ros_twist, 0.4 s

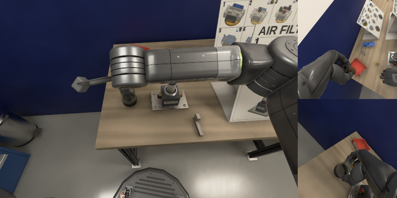R 419 144 885, 0 0 -100, 89 45 0, 45, tips 15 18 124, 22 78 125, 4 79 126, -13 71 121, -28 73 109. L 542 200 1172, 0 0 -100, -86 50 0, 20, tips 15 -28 124, 22 -63 125, 4 -64 125, -13 -58 121, -28 -59 110. Base. Head 9 45. Camera 159 15 1244, 56 11 -82, 15 -99 -3

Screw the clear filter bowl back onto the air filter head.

right_twist: {linear: {x: 0.010, y: -0.071, z: 0.160}, angular: {x: 0.00, y: -0.01, z: 0.35}}
right_gripper: {position: 0.030}
right_thumb: {thumb_x: 0.000, thumb_y: 0.000, thumb_z: 0.000}
right_index: {index_x: 0.000, index_y: 0.000, index_z: 0.000}
right_middle: {middle_x: 0.000, middle_y: 0.000, middle_z: 0.000}
right_ring: {ring_x: 0.000, ring_y: 0.000, ring_z: 0.000}
right_little: {little_x: 0.000, little_y: 0.000, little_z: 0.000}
left_twist: {linear: {x: 0.000, y: 0.000, z: 0.000}, angular: {x: 0.00, y: 0.00, z: 0.00}}
left_gripper: {position: 0.006}
left_thumb: {thumb_x: 0.000, thumb_y: 0.000, thumb_z: 0.000}
left_index: {index_x: 0.000, index_y: 0.000, index_z: 0.000}
left_middle: {middle_x: 0.000, middle_y: 0.000, middle_z: 0.000}
left_ring: {ring_x: 0.000, ring_y: 0.000, ring_z: 0.000}
left_little: {little_x: 0.000, little_y: 0.000, little_z: 0.000}
cmd_vel: {linear: {x: 0.000, y: 0.000}, angular: {z: 0.000}}
head: {pan: 0.00, tilt: 0.00}
